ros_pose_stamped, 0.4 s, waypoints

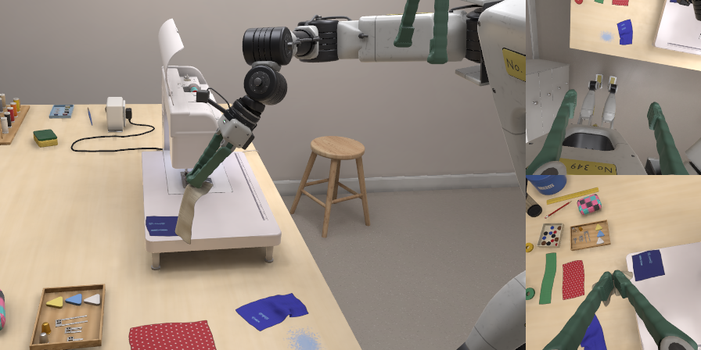R 727 -239 1008, 57 0 -82, 0 -100 0, 1. L 349 -64 1328, 0 0 -100, 0 -100 0, 124. Camera 842 891 1517, -21 -89 -40, -98 20 6
right_pose: {position: {x: 0.7270, y: -0.2392, z: 1.0084}, orientation: {x: 0.954, y: 0.000, z: 0.299, w: 0.001}}
right_gripper: {position: 0.0013}
left_pose: {position: {x: 0.3491, y: -0.0636, z: 1.3278}, orientation: {x: -1.000, y: 0.000, z: 0.000, w: 0.000}}
left_gripper: {position: 0.1240}

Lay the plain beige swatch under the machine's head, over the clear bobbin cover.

right_pose: {position: {x: 0.7408, y: -0.3860, z: 1.0073}, orientation: {x: 0.954, y: 0.000, z: 0.299, w: 0.001}}
right_gripper: {position: 0.0000}
left_pose: {position: {x: 0.3490, y: -0.0635, z: 1.3277}, orientation: {x: -1.000, y: 0.000, z: 0.000, w: 0.000}}
